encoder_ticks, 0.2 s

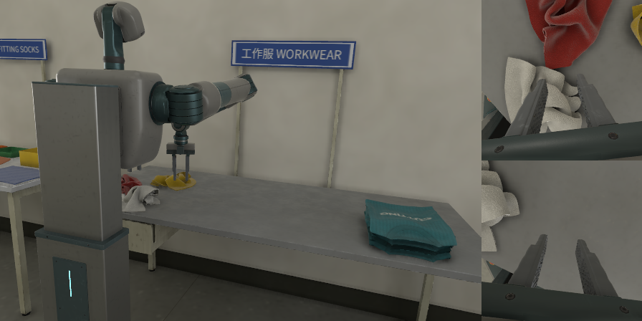R joints 100 12 -121 110 -90 59 72, 507 -13 940, 0 0 -100, 38 -92 0, 44. L joints 82 50 -97 114 80 -80 -48, 541 264 945, 0 0 -100, 92 -39 0, 45. Torso joints 797. Base. Camera -874 -691 1375, 94 26 -22, 28 -96 5
3191,2189,666,3296,1023,2724,2868,44,2983,2621,948,3345,2955,1135,1500,45,797,0,0,2048

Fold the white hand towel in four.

3198,2161,666,3324,1013,2718,2788,44,2983,2649,944,3377,2951,1137,1476,45,793,0,0,2048
